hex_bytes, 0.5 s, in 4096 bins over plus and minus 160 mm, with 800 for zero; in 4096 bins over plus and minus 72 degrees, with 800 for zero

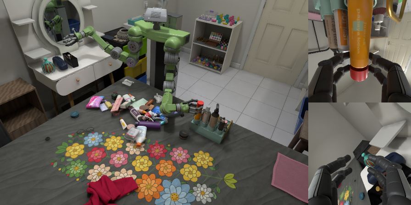R -757 699 1722, -73 17 -67, -37 72 59, 40, tips 18 -28 147, 18 28 146, -18 28 147, -18 -28 147. L 366 928 1149, 99 1 15, -15 0 99, 36, tips 18 25 145, 18 -27 146, -18 -28 146, -18 26 146. Base. Camera 1163, 2 62 79, 100 -3 0

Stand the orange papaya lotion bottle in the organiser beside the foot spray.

800800800800800800AD98008008008008008008008008008008008008E68038038078057FDD498018BF8738006F08CF8006EF8D180090C8BA800800800
